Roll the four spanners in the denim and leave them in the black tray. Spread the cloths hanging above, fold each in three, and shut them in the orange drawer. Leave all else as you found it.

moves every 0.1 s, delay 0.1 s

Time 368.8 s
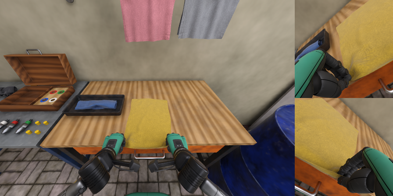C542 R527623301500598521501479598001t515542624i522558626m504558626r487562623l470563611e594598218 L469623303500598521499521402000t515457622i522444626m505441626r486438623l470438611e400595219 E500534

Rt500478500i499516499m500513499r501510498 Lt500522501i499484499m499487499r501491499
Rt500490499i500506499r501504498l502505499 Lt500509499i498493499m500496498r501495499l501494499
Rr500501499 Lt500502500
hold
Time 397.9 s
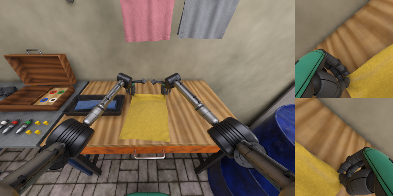C542 R532616391500600504501496600000t517551620i523560626m504556624r488553622l472555609e565575288 L475615393500600503499503400000t517453621i522441626m505445624r488448622l473446609e441576290 E500534

R500486483507500500500e521511487 L500486484507500500500e477513487
R499486484507500500500 L500486484507500499500e479511487
R499486484508500500500 L500486483508500499500
R499486484508499500500 L500486483508500500500
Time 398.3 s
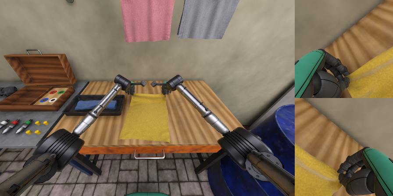C542 R532610384501599514502486599000t517551620i523560626m504556624r488553622l472555609e573580282 L474609386500599515499515401000t517453621i522441626m505445624r488448622l473446609e433582284 E500534

R500486484508499501500 L500485484508500500500
R500487486508500501500 L499486486508501500500
R499489488507500500500 L500488488507501500500
R499491490505500500500 L499491490505500500500
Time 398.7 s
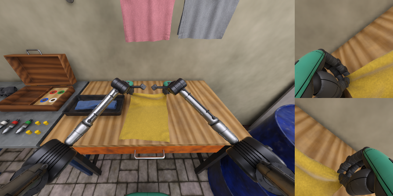C542 R532604379500596526501474596000t517550620i523560626m504556624r488553622l472555609e579585276 L474603381500596527499527404000t517453621i522441626m505445624r488448622l473446609e426587278 E500534

R500493492504500500500 L500493492504500500500
R501496496 L500496496
R500498499
hold
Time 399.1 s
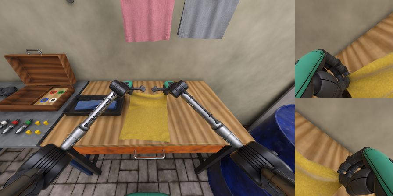C542 R532602376500595531501469595000t517550620i523560626m504556624r488553622l472555609e582586273 L474601378500595531499531405000t517453621i522441626m505445624r488448622l473446609e424589275 E500534

hold
hold
R499500496501500500500 L500500497501500500500
R499500492502500500500 L499500495502500500500
R499500488503500500500 L499501493503499500500
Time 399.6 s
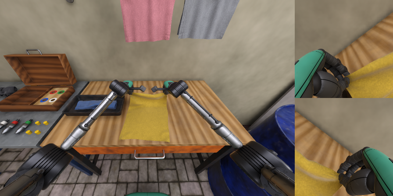C542 R531602376500595531501469595000t517550620i523560626m504556624r488553622l472555609e582586273 L474601378500595532499532405000t517453621i522441626m505445624r488448622l473446609e424589274 E500534

R499500485504500500500 L499502491504499500500
R499501484505500500500 L499504489504500500500
R499502483505500500500 L499505488504500500500
R499505483504500500500 L499506487504500500500
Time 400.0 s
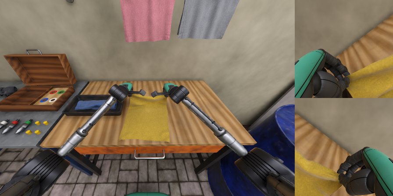C542 R531602370500593537501463593000t517550620i523560626m504556624r488553622l472555609e585589268 L474602374500593536499536407000t517453621i522441626m505445624r488448622l473446609e422592270 E500534

R499508484504500500500 L499508486505500500500
R498511485504500500500 L499510487505500500500
R499514486505499500500 L499512487504500500500
R499515486505500500500e508506484 L499513487504500500500
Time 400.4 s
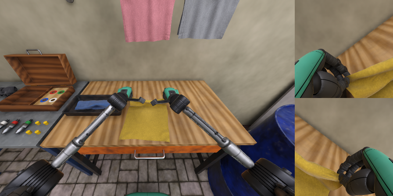C542 R530605364501590543501457590000t517550620i523560626m504556624r488553622l472555609e587592261 L473605369500590543499543410000t517453621i522441626m505445624r488448622l473446609e419595264 E500534

R499516486504500500500e507505484 L499513487505500500500
R499514486504500500500 L500512487505500500500
R499513486504500500500 L500512487504500500500
R499513486504500500500 L499513487503500500500
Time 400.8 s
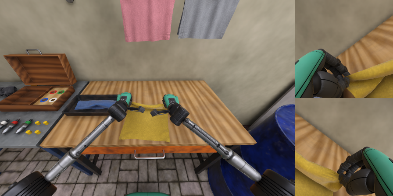C542 R530611358501587548501452587000t517550620i523560626m504556624r488553622l472555609e590595254 L473610364500587549499549413000t517453621i522441626m505445624r488448622l473446609e417598256 E500534

R499513486504500500500 L499512488503500500500
R499514487503500500500 L499512488504500500500
R499514487503500500500 L500512488504500500500e495503486
R499512488503500500500 L499511489503500500500
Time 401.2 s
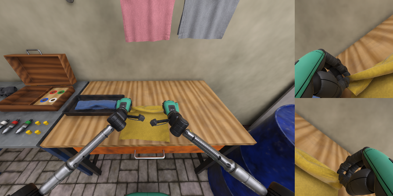C542 R529616353501585553501447585000t517550620i523560626m504556624r488553622l472555609e590597248 L472615359500585553499553415000t517453621i522441626m505445624r488448622l473446609e415601250 E500534

R499511489503500500500 L499510490503500500500
R499509491503500500500 L500509492
R499507493 L500507494502500500500
R500503496
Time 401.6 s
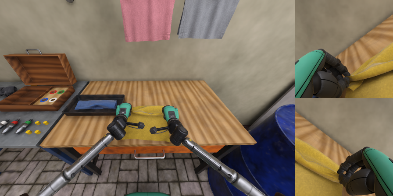C542 R529621349501582557501443582000t517550620i523560626m504556624r488553622l472555609e591599242 L472619355500582557499557418000t517453621i522441626m505445624r488448622l473446609e414601245 E500534

L500501499
R500500500
hold
L500500499t502479489
R500499498t501511495i497485495m500497499r500502500l500502500 L500499498t501486494i498515494m500503499r500498500l500498500
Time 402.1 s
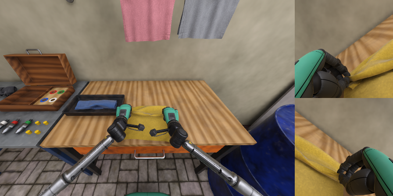C542 R529622348501582557501443582000t517550620i524560626m504556624r488553622l472555609e591599241 L472620354500582557500557418000t517453621i522441626m505445624r488448622l473446609e414602243 E500534

R500499497t499496501i497493498m500500501r500505500l500505500 L500499497t500501501i499506498m500499501r500495500l500495500
R501499496t498482504i498503499m500507501r500508500l500510500 L500499496t499515503i500496499m499492501r500489500l500492500
R501499496t498484504i498499499m500503501r500504500l500505500 L500499495t499514503i500500499m500495501r500494500l500495500
R500499495t499481503i499506500m500507501r500507500l500507500 L500499495t499518503i500493500m500491501r500492500l500492500
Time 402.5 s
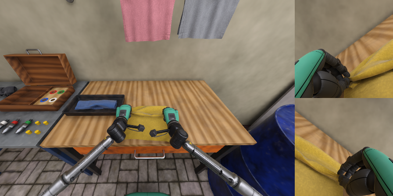C542 R529621347501582557501443582000t516544622i521559625m504558625r488558621l472560609e591599241 L472620353500582557500557418000t516457622i521441625m504443624r488442622l473441609e414602243 E500534

R499500495t500493501i500503500m500502500r500503500l500502500 L500499496t499507501i500497500m500497500r500497500l500496500
R500500496t500494500i500507500m500506500r500507500l500506500 L500499496t500506500i500494500m500494500r500494500l500493500
R500499496 L500499496
hold
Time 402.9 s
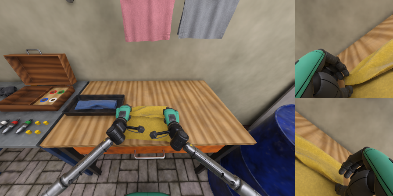C542 R529621345501582557501443582020t515529624i521564625m504564625r488564621l472566609e592599239 L472620352500582557500557418021t515472624i521436625m504435625r488435622l473433609e413602241 E500534

Ri500501500
hold
L500500500
hold
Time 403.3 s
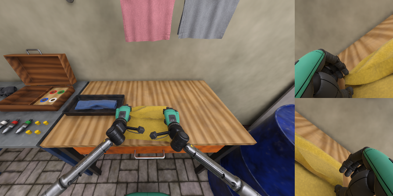C542 R529621344501582557501443582026t515527624i521568625m504567625r488568621l472570609e592599239 L472620351500582557500557418026t515474624i521433625m504432625r488432622l473430609e413602241 E500534

hold
hold
hold
R500500500498500500500 L500500500497500500500
R500500499495500500500 L500500500494500500500
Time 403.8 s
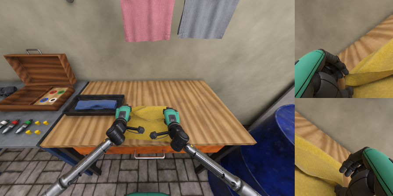C542 R529621344501582557501443582026t515527624i521568625m504567625r488568621l472570609e592599239 L472620351500582557500557418026t515474624i521433625m504432625r488432622l473430609e413602241 E500534

R500499498493500500500 L501499499492501500500
R500499498491500500500e504495510 L501499498490501500500
R500499497489500500500 L500500498488500500500
R500499496488500500500 L499500497487500500500
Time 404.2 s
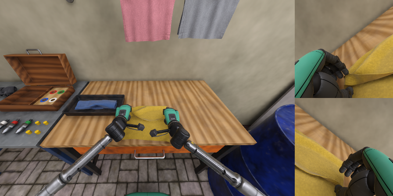C542 R529621343500587549501451587026t515527624i521568625m504567625r488568621l472570609e592598241 L472620350501588548499548412026t515474624i521433625m504432625r488432622l473430609e412601244 E500534

R500500495487500500500 L500500495486500500500
R499499494487500500500t500498500i500502500m500502500r500502500l500502500 L500500494486500500500t500502500i500498500m500498500r500498500l500498500
R499498493489500500500 L500500493487500500500
R499499491490500500500 L500500492489500500500
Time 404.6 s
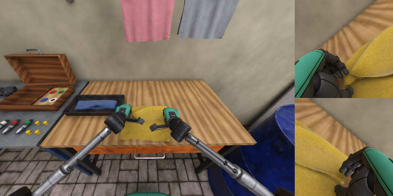C542 R529622341500594533501467594027t515526624i521568625m504568625r488568621l472570609e592596246 L472621348500595530499530405027t515474624i521432625m504432625r488432622l473430609e413600249 E500534

R499499490491500500500 L500499489491500500500
R498499489491500500500 L499500486492500500500
R498499487492500500500 L499500484493500500500
R498499486492500500500t501497500i500502500m500503500r500503500l501503500 L499501484493500500500t500504500i500496500m500497500r500497500l500497500e495498500
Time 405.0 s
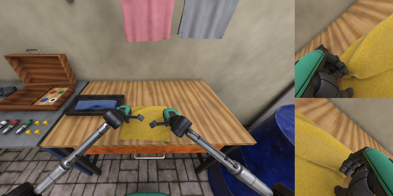C542 R528622336500598520501480598030t514525624i521569625m504569625r488570622l472571609e592596248 L472621343500599517499517401030t515475624i521431625m504430625r487430622l473428609e413599251 E500534

R498500486493500500500t501492500i500507500m500507500r500507500l501507500 L499500485493500500500t500507500i500493500m500493500r500493500l500493500
R498499488494499500500t500493500 L499499486494500500500
R498497489495500500500l500504500 L499496486496500500500
R498495489 L499495486
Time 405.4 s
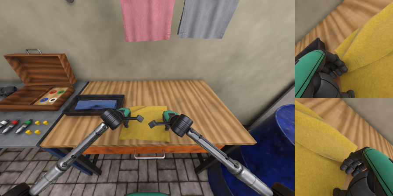C542 R527621330500599510501490599041t515519624i521575625m504575625r488576622l473577609e591596248 L472621336500600507499507400042t515481624i521425625m504424625r487424622l473422609e412598250 E500534

R498493489498500500500 L498493486499500500500
R498493489498500500500 L498492486498500500500
R498493489497500500500 L499492486
R497494488497500500500t500498500i500502500m500503500r500502500l500502500 L499493487t500503500i500497500m500498500r500497500l500497500
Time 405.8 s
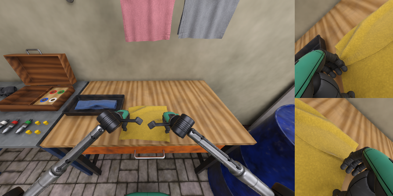C542 R526619325500600506501494600044t515517624i521576625m504576625r488577622l473579609e591597248 L471619330500600505499505400044t515482624i521424625m504423625r487423622l473421609e410598248 E500534

R498495488t500496500i500504500m500504500r500504500l500504500e502498500 L498494486499500500500t500505500i500496500m500496500r500496500l500496500
R498497487498500499500 L498496486498500500500t500504500
R498498488 L498497486
R497499489498500500500 L498497488
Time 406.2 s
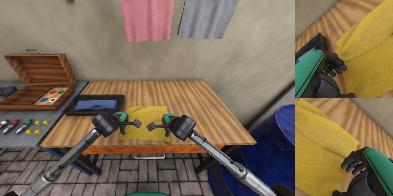C542 R525617320500600503501497600050t515514624i521580625m504580625r488580622l473582609e592596248 L470616324501600503499503400051t515486624i521421625m504420625r487420622l473418609e408598246 E500534

R498499491 L498498490499500500500
R498499493 L499499493
R499500496 L500500496
hold
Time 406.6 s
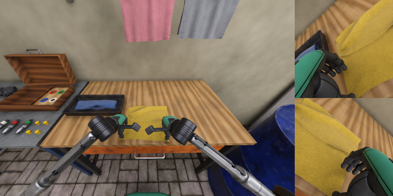C542 R524617316500600501501499600052t515514624i521580625m504580625r488581622l473583609e592597246 L470616320501600502499502400052t515487624i521420625m504419625r487420622l473418609e407598243 E500534

hold
hold
R500501500 L499501500
R501504499 L499504500
R502508499 L498508500
